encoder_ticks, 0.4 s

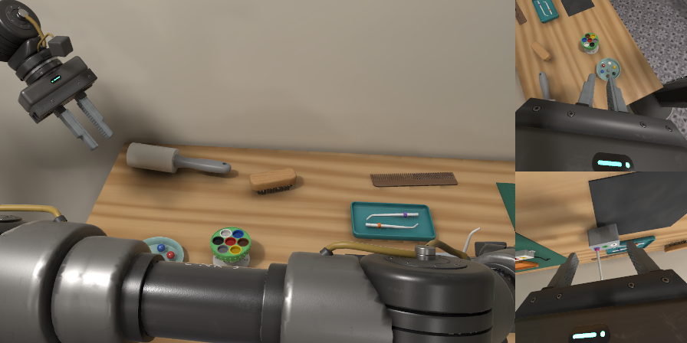R joints 51 102 -89 70 -8 35 82, 367 -811 64, 70 7 -71, -10 99 0, 84. L joints 104 -5 -96 77 -42 33 -118, 459 -215 219, -29 -63 -72, -81 57 -18, 21. Torso joints 717. Camera -222 -537 719, 77 7 -63, 9 -100 0
2624,3208,1037,2849,1952,2449,2976,84,3230,1986,960,2926,1569,2421,709,21,717

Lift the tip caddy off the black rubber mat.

2623,3133,1026,2803,1969,2421,2985,84,3231,1987,961,2929,1569,2419,710,21,717
